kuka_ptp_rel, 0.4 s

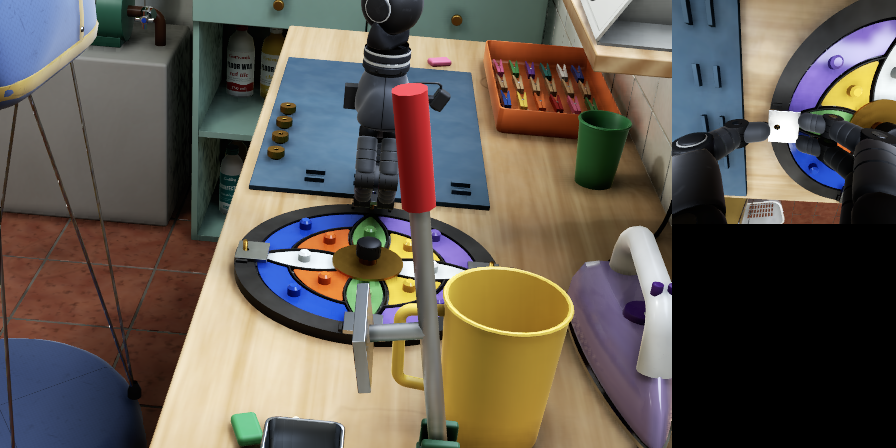R joints 118 40 -127 113 -65 12 -120, 712 -254 880, 0 0 -100, 14 -99 0, 31, tips 0 -28 159, 15 26 160, -15 26 160. Torso joints 613. Base. Camera 869 -1579 1522, -14 88 -46, 98 19 7

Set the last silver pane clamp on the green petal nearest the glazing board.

PTP_REL {A1 -0.48, A2 -0.03, A3 -0.03, A4 0.11, A5 0.24, A6 -0.50, A7 0.16}
GRIP(16.1)
